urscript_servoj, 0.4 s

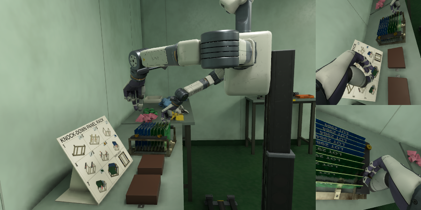R joints 41 64 -70 109 28 -54 80, 513 -307 954, 0 14 -99, 96 -27 -4, 0, tips 23 44 119, 23 55 123, 2 63 125, -10 43 56, -22 42 51. L joints 89 80 -90 115 101 -54 -19, 479 301 1175, 0 0 -100, -65 76 0, 11, tips 15 -34 124, 24 -60 126, 7 -60 126, -10 -40 66, -22 -39 59. Torso joints 873. Base. Camera 140 1183 1336, 27 -95 -16, -96 -27 -5
servoj([0.7101, 1.1207, -1.2298, 1.8987, 0.4900, -0.9345, 1.3922]) # right
rq_move(255) # right
set_thumb([0.023, 0.044, 0.119]) # right
set_index([0.023, 0.055, 0.123]) # right
set_middle([0.002, 0.063, 0.125]) # right
set_ring([-0.010, 0.043, 0.056]) # right
set_little([-0.022, 0.042, 0.051]) # right
servoj([1.5584, 1.3950, -1.5681, 2.0019, 1.7618, -0.9419, -0.3231]) # left
rq_move(225) # left
set_thumb([0.015, -0.034, 0.124]) # left
set_index([0.024, -0.060, 0.126]) # left
set_middle([0.007, -0.060, 0.126]) # left
set_ring([-0.010, -0.040, 0.066]) # left
set_little([-0.022, -0.039, 0.059]) # left
set_torso([0.873])
set_base([0.000, 0.000, 0.0000])

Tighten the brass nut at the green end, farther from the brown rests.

servoj([0.7077, 1.1262, -1.2318, 1.9023, 0.4936, -0.9385, 1.3927]) # right
set_thumb([0.021, 0.059, 0.113]) # right
set_index([0.021, 0.047, 0.120]) # right
set_middle([0.006, 0.047, 0.119]) # right
set_ring([-0.010, 0.043, 0.057]) # right
set_little([-0.021, 0.042, 0.051]) # right
servoj([1.5594, 1.3980, -1.5675, 2.0065, 1.7607, -0.9422, -0.3210]) # left
rq_move(224) # left
set_thumb([0.015, -0.033, 0.124]) # left
set_index([0.024, -0.061, 0.126]) # left
set_ring([-0.010, -0.040, 0.065]) # left
set_little([-0.021, -0.039, 0.060]) # left
set_base([0.000, 0.000, -0.0005])
